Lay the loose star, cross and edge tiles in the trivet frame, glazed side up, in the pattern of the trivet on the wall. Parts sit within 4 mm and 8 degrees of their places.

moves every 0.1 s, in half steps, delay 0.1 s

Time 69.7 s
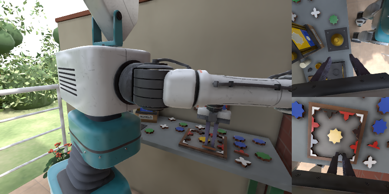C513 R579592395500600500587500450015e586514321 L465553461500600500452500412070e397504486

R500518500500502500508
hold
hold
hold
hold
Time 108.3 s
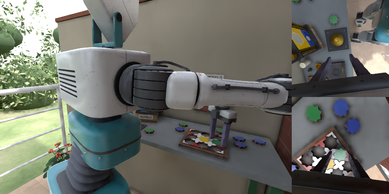C513 R594591406500600500527500404065e586516332 L465553461500600500452500412070e397505486

R544492501
R565496502
R581498501
R586498501
R584502500
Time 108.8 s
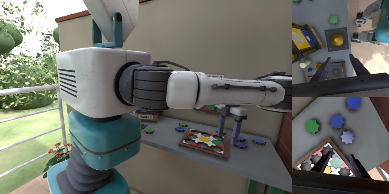C513 R607589406500600500527500404071e585516335 L465553461500600500452500412070e397505486

R569508500
R548516501
R524512500
hold
R502500501
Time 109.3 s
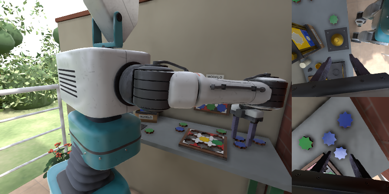C513 R623591406500600500527500404071e584517343 L465553461500600500452500412070e397505486

hold
hold
R500518500
R500532500500498500460
R500524500500498500460
R500508500500500500460
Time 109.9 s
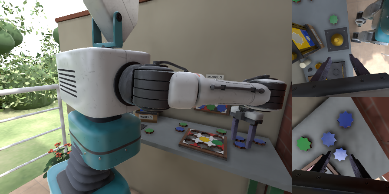C513 R623595407500600500527500404071e584519343 L465553461500600500452500412070e397505486

hold
hold
R500500500500500500460
R500496500500500500490
R500476500500500500490
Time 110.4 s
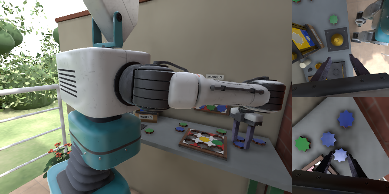C513 R623595406500600500527500404057e584519343 L465553461500600500452500412070e397505486

R496456503500500500490
R476456513
R451468528
R427484542
R414496550500502500500
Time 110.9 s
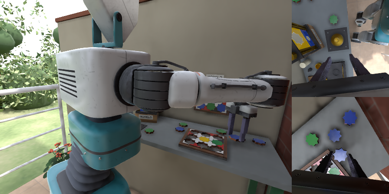C513 R616587411500600500527500404057e584515342 L465553461500600500452500412070e397505486

R424506543e496494518
R445512531e496496518
R473510516e497504507
R491504505
hold
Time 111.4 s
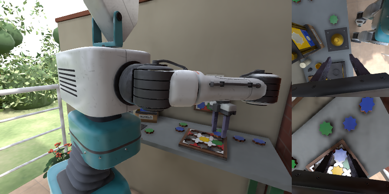C513 R601588419500600500526500403057e583515347 L465553461500600500452500412070e397504486

hold
R500508500
R501516498
R501520498
R500518500500500500510
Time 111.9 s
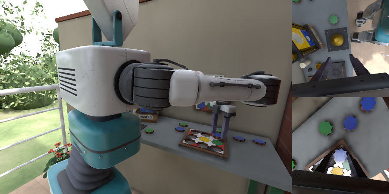C513 R601591419500600500526500404057e583516347 L465553461500600500452500412070e397505486

R498510499500500500509
R500504500
R500500500
hold
hold
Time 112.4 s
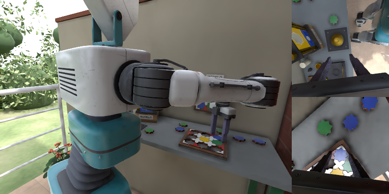C513 R601593419500600500526500404066e583517347 L465553461500600500452500412070e397504486

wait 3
R500488500
R504480500500498500505
R525482503502498496500
R550492506503498490500
R574496511504498487500
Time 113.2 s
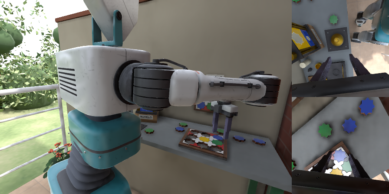C513 R606589420504600501528500404066e583515347 L465553461500600500452500412070e397504486

R590498512504496487500
R596498513505496485500
R594500512505496485500
R578506508504496487500
R556512507503498488500
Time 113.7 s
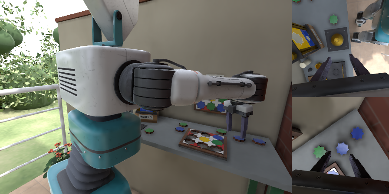C513 R630589423515599505531500405071e580516355 L465553461500600500452500412070e397504486

R531510504
hold
hold
R500500500501500498500
hold
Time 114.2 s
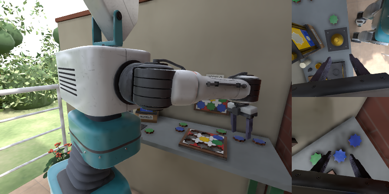C513 R634591423519598506531500405071e579517357 L465553461500600500452500412070e397504486

hold
R500518500
R499532502500500500460
R497526501500500500460
R500508500500500500460
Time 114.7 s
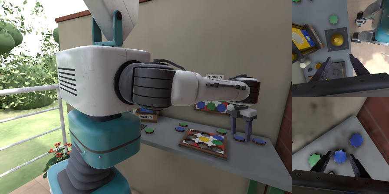C513 R634595423519598506531500405071e579519357 L465553461500600500452500412070e397505486

R500500500
R499500502500500500460
R499500502500500500490
R500496500500500500490
R500476500500500500490
R496458500
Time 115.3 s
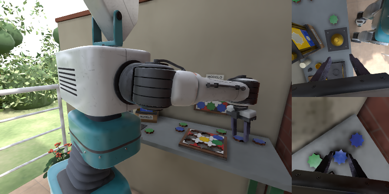C513 R634595423519598506531500405057e579518357 L465553461500600500452500412070e397505486

R473460505
R449474509500502500500
R422486514
R405490517499502502500
R397494520499502502500
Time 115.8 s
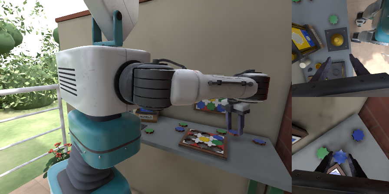C513 R621587426520598506530500405057e582514351 L465553461500600500452500412070e397505486

R397498522499502502500
R397502520499502502500
R397502520499502502500
R397500522499502502500
R402500520499504502500
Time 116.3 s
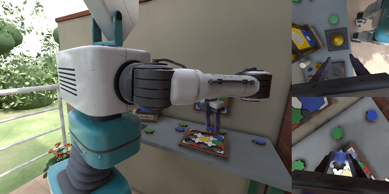C513 R593586431520598505528500404057e581513354 L465553461500600500452500412070e397504486

R421506518
R444512511
R469510505502500501500
hold
hold
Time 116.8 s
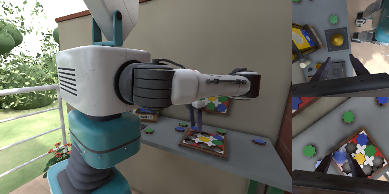C513 R577588435519598505526500404057e579514358 L465553461500600500452500412070e397504486

hold
R502508501
R502516501
R500518500
R500516500500500500510
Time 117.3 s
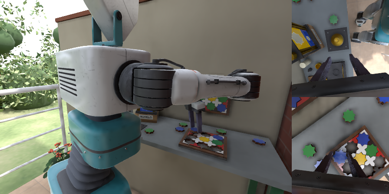C513 R577590435519598505526500404057e579515358 L465553461500600500452500412070e397504486

R500510500500500500509
hold
hold
hold
hold
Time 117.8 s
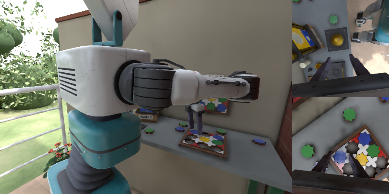C513 R577592435519598505526500404066e579516358 L465553461500600500452500412070e397504486

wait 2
R500490500
R498480504500500500505
R493484523499502502500
R487494549498504504500
R483498574498506504500
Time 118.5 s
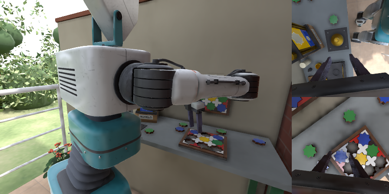C513 R576589438518598505525500403066e576515363 L465553461500600500452500412070e397504486

R478498587498506504500
R478498593501506503500
R478500593501506503500
R482508575501504503500
R486514553501504503500
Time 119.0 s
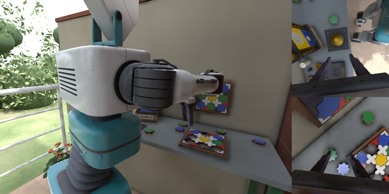C513 R570589461514599502520499402071e557517387 L465553461500600500452500412070e397504486

R495510529
R499504511
hold
hold
R500516500
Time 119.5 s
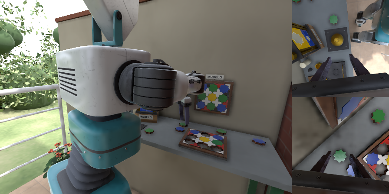C513 R569591466514599502518500402071e552518391 L465553461500600500452500412070e397504486

R500532500
R498526499
hold
hold
R502500501500500500460
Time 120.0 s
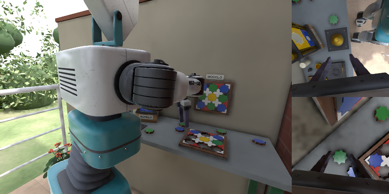C513 R569595466514599502519500402071e551520391 L465553461500600500452500412070e397504486

R502500501500500500460
R500500500500500500460
R498500499500500500460
R500500500500500500490
R500500500500500500490
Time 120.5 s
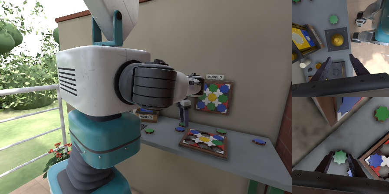C513 R569595466514599502518500402057e551520391 L465553461500600500452500412070e397504486

R500496500500500500490
R500476500
R500456496
R500460476500498500500
R502476450500496500500
R502486421499496502500
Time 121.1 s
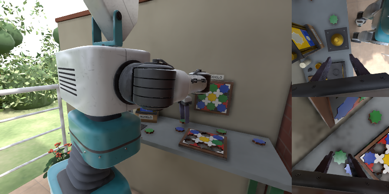C513 R569588461515599503520500402057e560516384 L465553462500600500452500412070e397505486

R501490405499496502500
R500494398499496502500
R500498398497496501500
R502502399497496501500
R503502402497496501500
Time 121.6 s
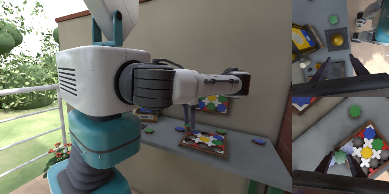C513 R569586435514599504524501403057e579514359 L465553461500600500452500412070e397505486

R501508419497496501500
R499514442
R499512469
hold
hold
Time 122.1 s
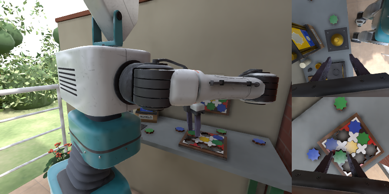C513 R569588421514599504526500403057e583514348 L465553461500600500452500412070e397505486

hold
R500508500
R502514501
R502518501
R500518500502498501510
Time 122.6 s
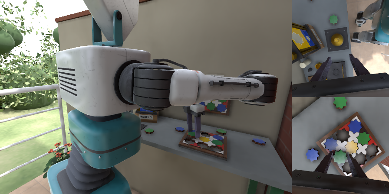C513 R570591421514599503526500403057e583516348 L465553461500600500452500412070e397504486

R500512500502498501508
R500502500500500500500
hold
R500500500
hold
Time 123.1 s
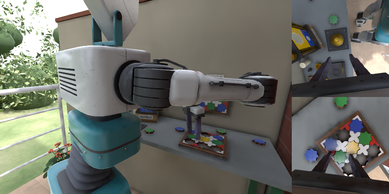C513 R569592422514599504527500404065e583516348 L465553461500600500452500412070e397504486

hold
hold
R500490500
R498480504500500500504
R491482520498500504500e495486520
R481494540498500508500
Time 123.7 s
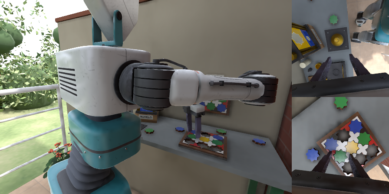C513 R569589422513599504526500404065e583515348 L465553461500600500452500412070e397504486

R471498561497498510500
R466498572497498510500
R463498578497498510500
R466502577497498510500
R471508561498498508500
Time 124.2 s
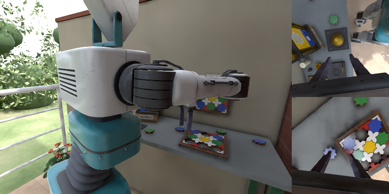C513 R560589442503600500528499404069e573516369 L465553461500600500452500412070e397505486

R479516543499500506500
R490512522
hold
hold
hold
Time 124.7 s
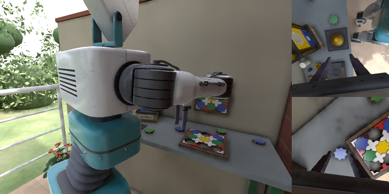C513 R557591448500600500528500404069e569518374 L465553461500600500452500412070e397505486

R502518501
R502532501
R500526500
hold
hold
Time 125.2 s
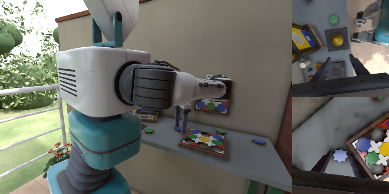C513 R557596448500600500528500404069e569520374 L465553461500600500452500412070e397505486

R500498500500498500460
R500500500500498500460
R500500500500500500460
hold
R500500500500500500460
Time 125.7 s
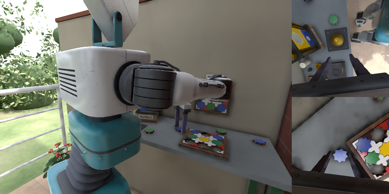C513 R557596448500600500529500404057e569520374 L465553461500600500452500412070e397505486

R500500500500500500490
R500496500500500500490
R500476500500500500490
R500458496
R500460476
R504474455500502500500
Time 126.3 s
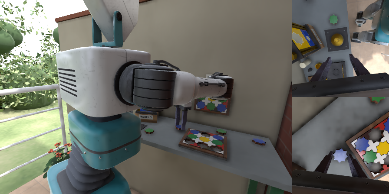C513 R557590447500600500529500404057e571517372 L465553462500600500452500412070e397505486

R508486433
R507490417
R506494412
R507498410
R507500410497502501500
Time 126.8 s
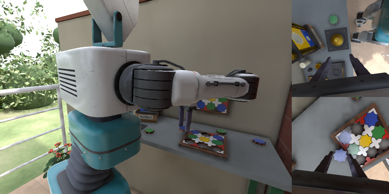C513 R559586427500600501528501404057e581515352 L465553461500600500452500412070e397505486

R506502414
R505508429
R503514448
R501510474
hold
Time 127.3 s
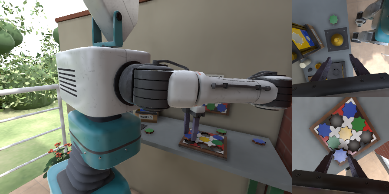C513 R560588409500600500527500404057e585516338 L465553461500600500452500412070e397505486

R500500500
hold
hold
R500508500
R500516500
R502518501
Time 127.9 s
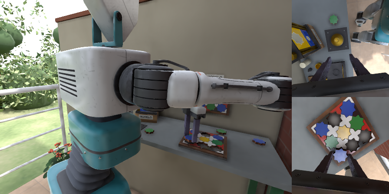C513 R560590408500600500527500404057e585517337 L465553461500600500452500412070e397505486

R502516501500500500510
R500510500500500500508
hold
hold
hold
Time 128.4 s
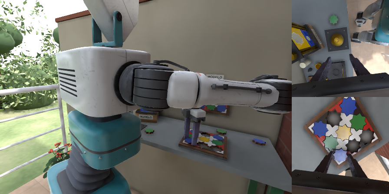C513 R560592408500600500527500404065e585518338 L465553461500600500452500412070e397505486

hold
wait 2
R500490500
R496482503500502500506
R477484516500504500500
R452492530500506500500
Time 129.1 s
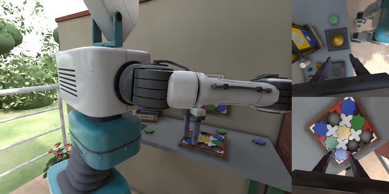C513 R559590408500600500526500403066e585517339 L465553461500600500452500412070e397505486

R432496545500506500500e485494568
R416496555500508500500
R410496559500508500500
R410498559502508501500
R410500559502508501500
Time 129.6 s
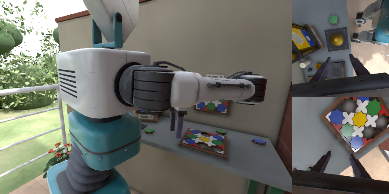C513 R539589422500600499519499402071e577517361 L465553461500600500452500412070e397505486

R410500559502510501500
R410500559500510500500
R413502556500508500500
R429510546502506501500
R449516533502504501500
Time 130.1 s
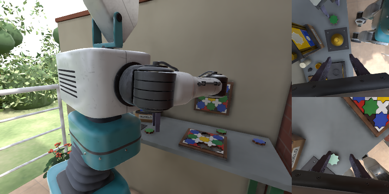C513 R515589438500600499511499401071e562518382 L465553462500600500452500412070e397505486

R474512517502502501500
hold
hold
hold
R499516502
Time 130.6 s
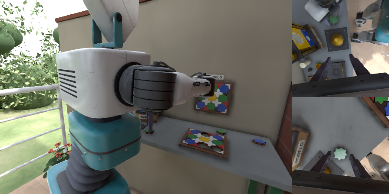C513 R510591441500600500509500400071e559519385 L465553461500600500452500412070e397505486

R499532502
R500524500
R501508498
hold
R500500500500500500460
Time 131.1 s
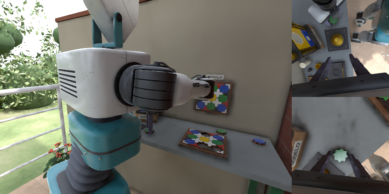C513 R510596441500600500510500400071e559522385 L465553461500600500452500412070e397505486

R500500500500500500460
R500500500500500500460
hold
hold
R500500500500500500490
R500496500500500500490
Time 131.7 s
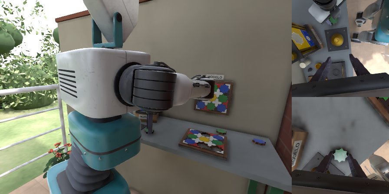C513 R510596441500600500510500400057e559522385 L465553461500600500452500412070e397505486

R500476500500500500490
R503458499
R522462486500498500500
R542474473500496500500
R563484461500494500500
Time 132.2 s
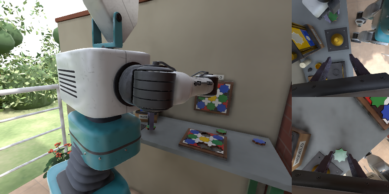C513 R514588438500600501511501401057e563517381 L465553461500600500452500412070e397505486

R576490452498494499500
R580494448498494499500
R581498446498494499500
R580500448500494500500
R582500448500494500500
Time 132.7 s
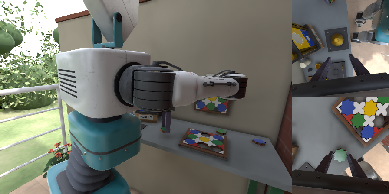C513 R534587426500600501516501401057e575516366 L465553461500600500452500412070e397505486

R582500448498494499500
R580500448498494499500
R580500449498494499500
R581500450498496499500
R582500448498496499500
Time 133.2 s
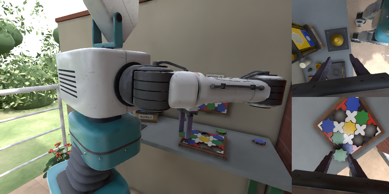C513 R558587410500600500522500403057e585516340 L465553461500600500452500412070e397505486

R580502449500494500500
R564508459500494500500
R545512471
R523508484499498497500
hold
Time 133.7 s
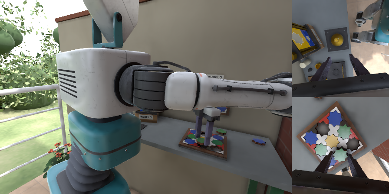C513 R573588400500600500526500404057e586516326 L465553461500600500452500412070e397505486

R500500500
hold
hold
R499508502
R499516502
R500520500
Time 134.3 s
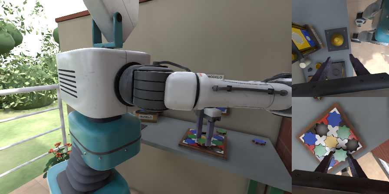C513 R573590401500600500526500404057e586517327 L465553461500600500452500412070e397505486

R500518500500500500510
R500510500500500500508
hold
hold
hold
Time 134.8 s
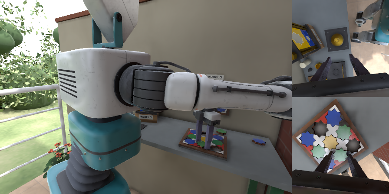C513 R573593401500600500526500404065e586518327 L465553461500600500452500412070e397505486

hold
hold
hold
R500490500
R503480504500498500506e501482503
R522484519502494496500e500486513
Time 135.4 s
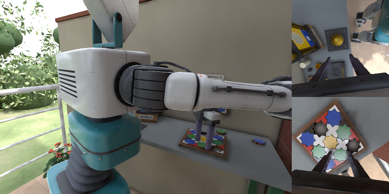C513 R573591401500600500527500404065e586516327 L465553461500600500452500412070e397505486

R545492539504490491500e500494524
R565496558504486487500
R577496570505484485500
R583496577506482483500
R585498578508482484500
